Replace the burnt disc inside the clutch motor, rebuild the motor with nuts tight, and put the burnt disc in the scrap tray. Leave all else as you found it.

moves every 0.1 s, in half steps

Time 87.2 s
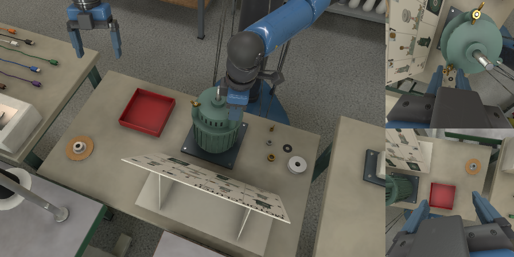C560 R432641390499594466400500503094e488619457 L523666358500600500516500599030e578610416

L499534502
L500522500
L502510501
hold
L499500502500502500470
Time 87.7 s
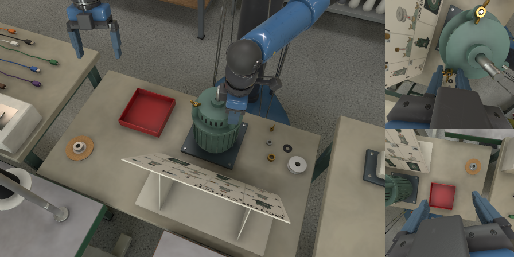C560 R432641390499594466400500503094e488619457 L523670359500600500516500599030e578610416

hold
L500500500
hold
hold
hold
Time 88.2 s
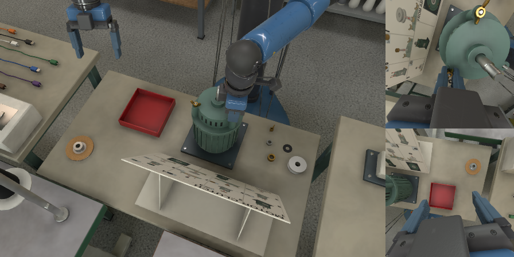C560 R432641390499594466400500504094e488619457 L523670359500600500517500599012e578610416

hold
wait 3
L500498500500452500500
L500498500500406500500
L500498500500392500500
L499498502500392500500
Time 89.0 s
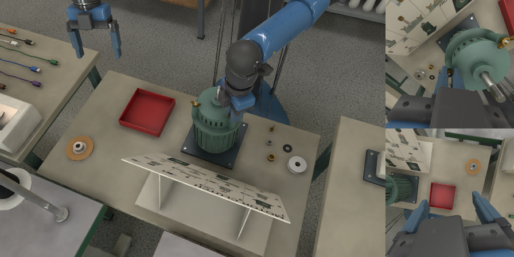C560 R432641390499594466400500503094e488619457 L523670358500600500452500588012e578610416

L499498502500392500500
L499498502500398500518
L499498502500436500500
hold
hold
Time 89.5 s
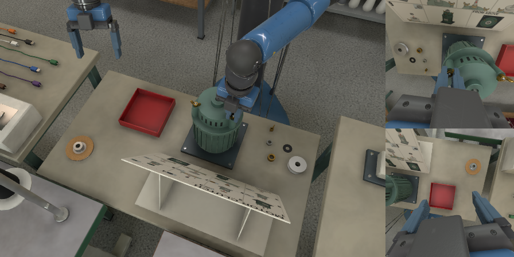C560 R432641390499594466400500503094e488619457 L523670359500600500411500546020e578610416

hold
hold
L501500496
L499494475
L498486456
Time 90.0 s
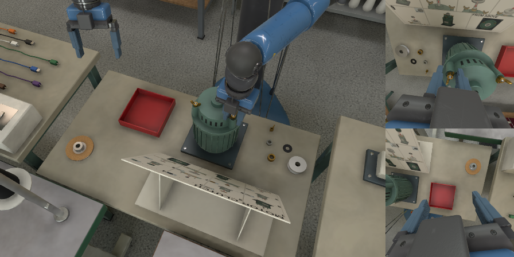C560 R432641390499594466400500504094e488619457 L523669355500600500411500546030e577609415

L507490462
L516496480
L522498490
L524498495
L524500503
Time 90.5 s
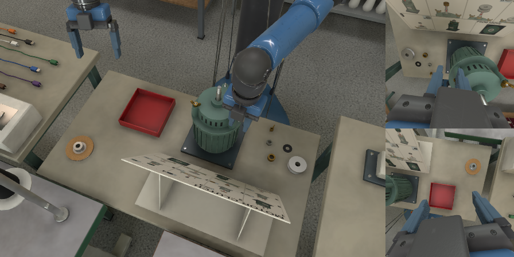C560 R431641390499594466400500504094e488619457 L527668351500600500411500546030e578609412

L521500513
L517500520
L514500525
L516500538
L516500544
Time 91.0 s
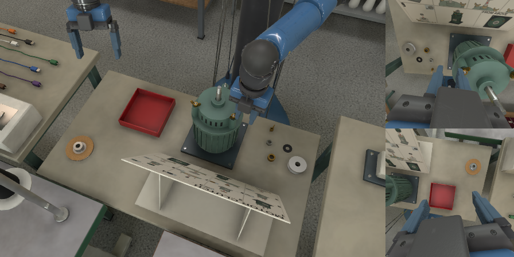C560 R432641390499594466400500503094e488619457 L532668357500600500411500546030e583612418

L502500534500500500500
L486500521
L478500512
L475500507
L476500497
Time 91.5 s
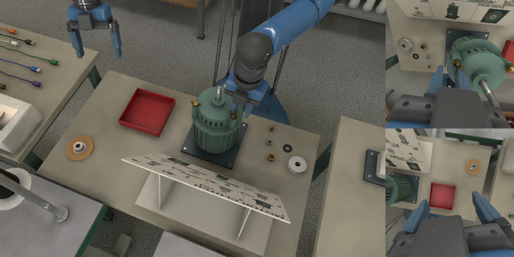C560 R432641390499594466400500503094e488619457 L528669362500600500411500546030e583613420

L478498489
L484496483
L487498473
L485498460
L484498456
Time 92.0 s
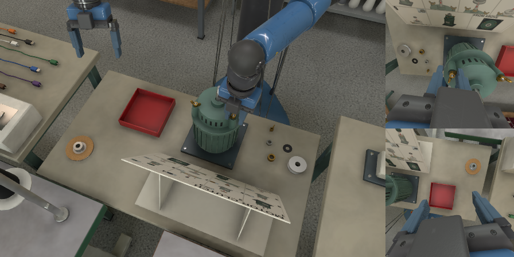C560 R432641391499594466400500504094e488619457 L524668356500600500411500546030e578610415

L498500466
L514500481
L521498492
L526498497
L526500504
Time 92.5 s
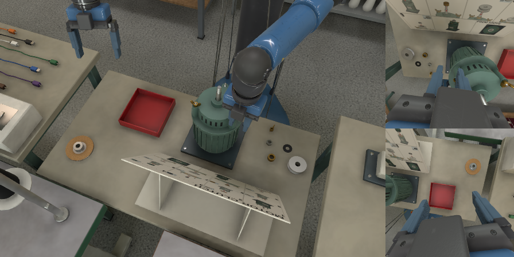C560 R431641390499594466400500504094e488619457 L527668351500600500411500546030e578609412

L522500511
L515500519
L511500526
L516500538
L518500545
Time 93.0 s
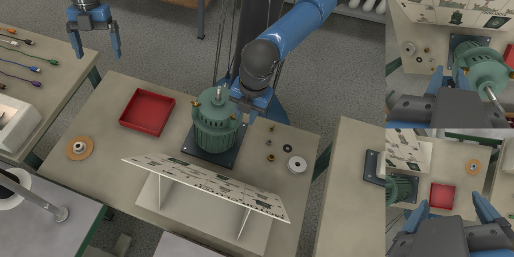C560 R431641390499594466400500503094e488619457 L531668356500600500411500546030e583612418

L504500537
L487500523
L478500510
L474500505
L475500499
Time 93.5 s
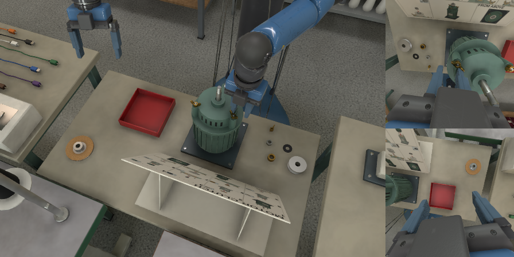C560 R432641390499594466400500503094e488619457 L528668362500600500411500546030e583613420

L478498489
L485496481
L489498474
L486498463
L484498456
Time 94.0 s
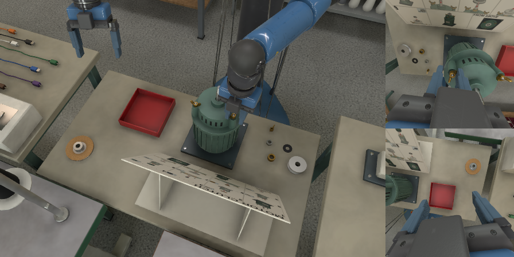C560 R432641390499594466400500504094e488619457 L524668355500600500411500546030e578610415

L496500465
L512500481
L522498490
L526498495
L526498504
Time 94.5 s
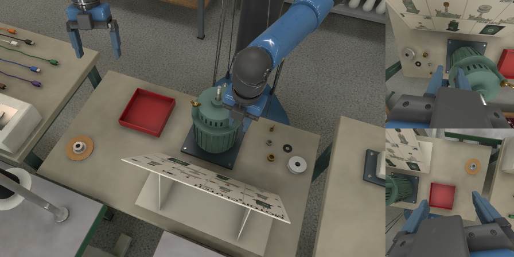C560 R431641390499594466400500504094e488619457 L527668351500600500411500546030e578609412

L523500513
L515500519
L511500526
L516500538
L518500545
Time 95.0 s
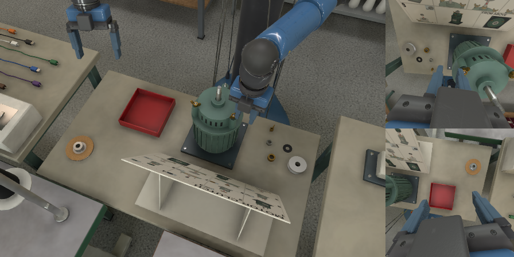C560 R431641390499594466400500503094e488619457 L532668357500600500411500546030e583612418

L504500537
L487500523
L478500512
L474500505
L476500497
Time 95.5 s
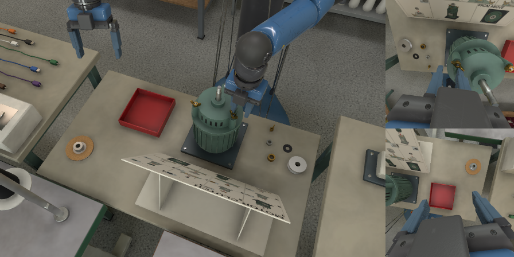C560 R432641390499594466400500503094e488619457 L528668362500600500411500546030e583613420

L478498489
L485498481
L490498478
L496500486
hold
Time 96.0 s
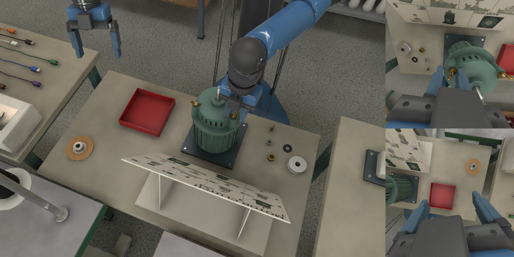C560 R432641390499594466400500504094e488619457 L525668358500600500411500546030e579611416

hold
L502498501
hold
hold
L493502504
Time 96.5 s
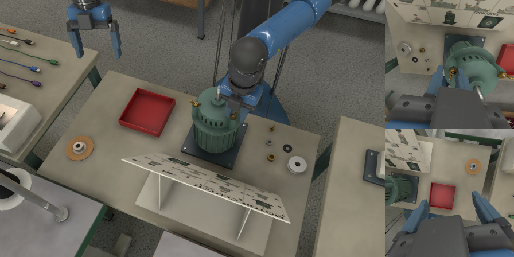C560 R432641390499594466400500503094e488619457 L525668358500600500411500546030e579611416

L486504506
L491508503
L498510501
L499506502
hold
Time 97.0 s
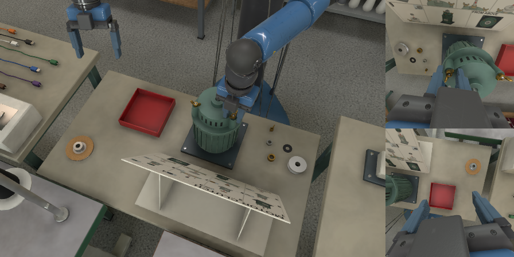C560 R432641390499594466400500504094e488619457 L523670359500600500411500546030e578610416

hold
L500500500500500500470
hold
hold
hold
hold
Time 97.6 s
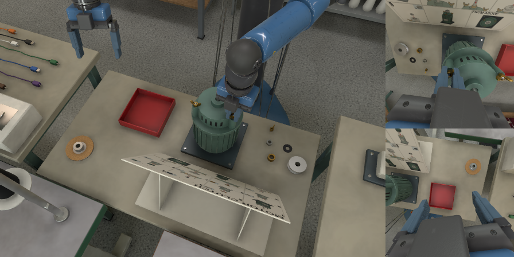C560 R432641390499594466400500503094e488619457 L523670358500600500411500546012e578610416

hold
L500498500500492500500
L500498500500454500500
L500498500500420500500
L500496500500442500500
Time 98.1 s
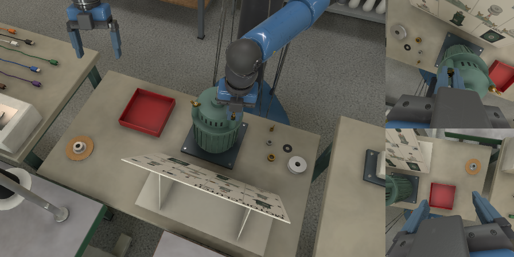C560 R432641390499594466400500503094e488619457 L523670358500600500400500510012e578610416

L500494500500480500500
L500494500
hold
hold
hold
L500482500
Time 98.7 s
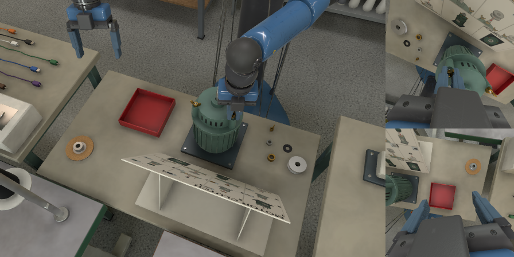C560 R432641390499594466400500504094e488619457 L523669358500600500400500506012e578610416

L504466501
L526476505500502500500
L552494509500506500500
L576502512500510500500
L592504514500514500500
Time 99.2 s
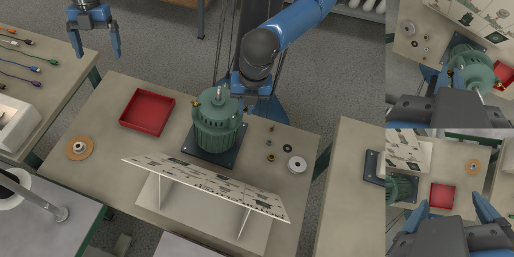C560 R431641390499594466400500503094e488619457 L531664360500600500400500509012e585614421

L599504517500514500500
L599504517501514498500
L599506517501514498500
L600510515501514498500
L597520516501516498500
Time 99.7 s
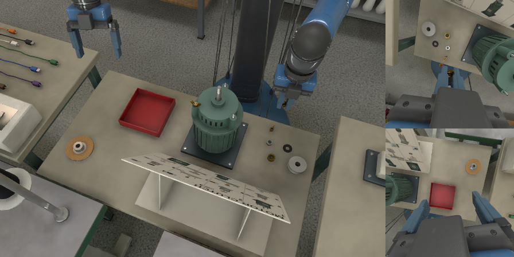C560 R432641390499594466400500503094e488619457 L561666365499600500403499524012e600619434

L594530515501516498500
L586544513498516499500
L578558512498514499500
L566574511501508498500
L550586506
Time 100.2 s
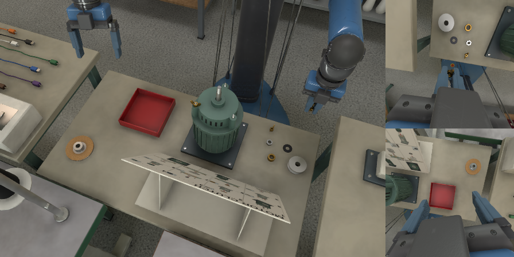C560 R432641390499594466400500503094e488619457 L582678369499600500407499536012e606620446

L534592506
L520596502498500499500
L510600501
L504598501
L500594500
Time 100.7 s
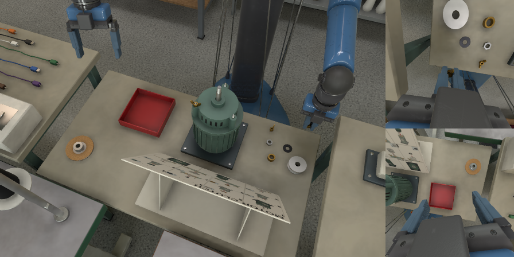C560 R432641390499594466400500504094e488619457 L589707370500600501407500537012e606620443

L499586498
L498568499
L499552502
L499536502
L500522500
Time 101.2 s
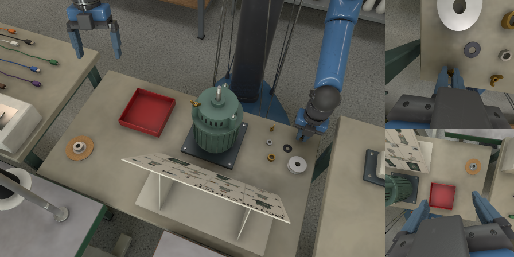C560 R432641390499594466400500503094e488619457 L589725370500600500407500537012e603619433

hold
hold
L500500500
hold
L500500500500500500518
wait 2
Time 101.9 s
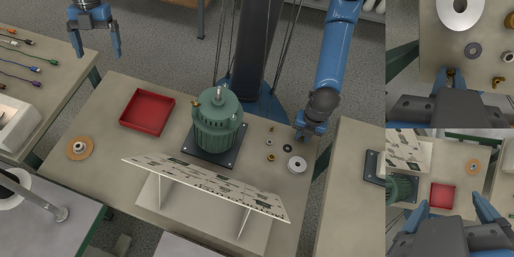C560 R432641390499594466400500503094e488619457 L589726370500600500407500537025e603619432

hold
hold
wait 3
L500478500
L498452499500502500500
L498426499500512500500
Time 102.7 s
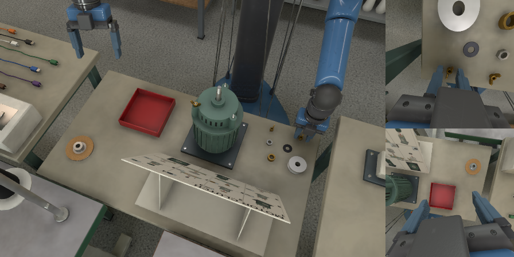C560 R432641390499594466400500503094e488619457 L589721370500600500407500537030e604619436

L496408501500524500500
L487398502500530500500
L477396501500532500500
L468398501502532499500
L460400501502530499500
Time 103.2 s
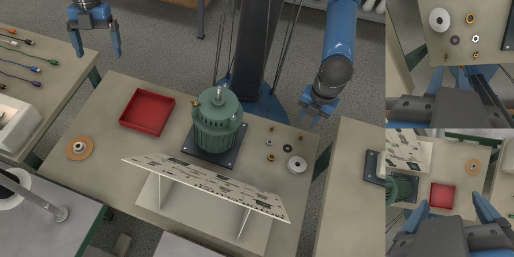C560 R432641390499594466400500504094e488619457 L584694370500600500421500561030e606620446

L454400501500530500500
L449402502500532500500
L441408501502532501500
L433414501502532501500
L423422500502532501500
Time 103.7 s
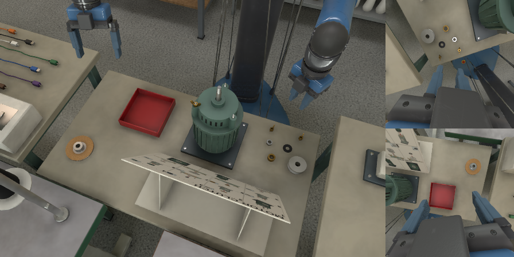C560 R432641390499594466400500504094e488619457 L569668370500600499442501581030e604620441

L415432500502532501500
L406444501500534500500
L399456502500536500500
L396466501502536501500
L393476502502534501500
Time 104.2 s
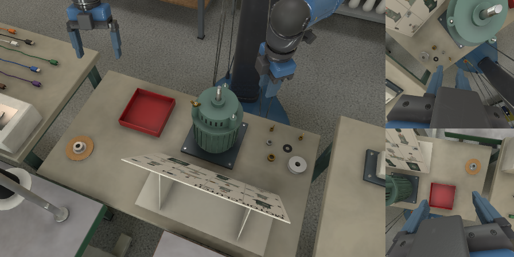C560 R432641390499594466400500504094e488619457 L542653370500600500471500596030e592617429

L391486501500532500500
L391492501499532502500
L391492501501530502500
L393494502500530500500
L398498501500530500500
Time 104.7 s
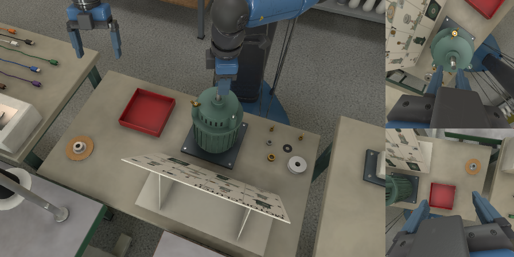C560 R432641390499594466400500504094e488619457 L512651370501600500502500600030e572609419

L408504500499526502500
L435526500499518502500
L465550500499510502500
L487558500
L499550498
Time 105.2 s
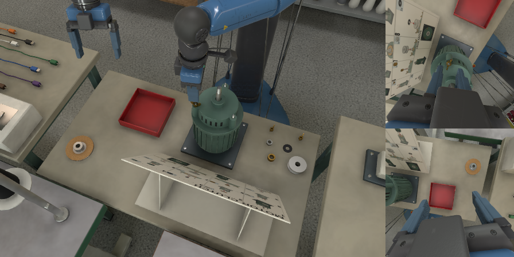C560 R431641390499594466400500504094e488619457 L497658370501600500517500599030e562602415

L502528499
L502508499
hold
hold
L500518500
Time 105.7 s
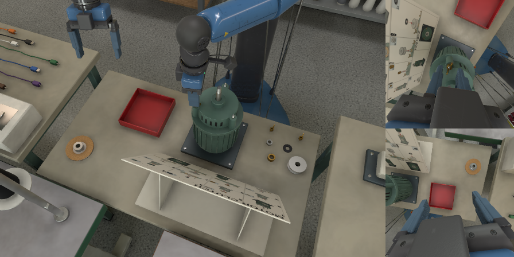C560 R432641390499594466400500504094e488619457 L497663369500600500516500599030e562602415

L502534501
L502532501
L501522498
L500510500
L500502500
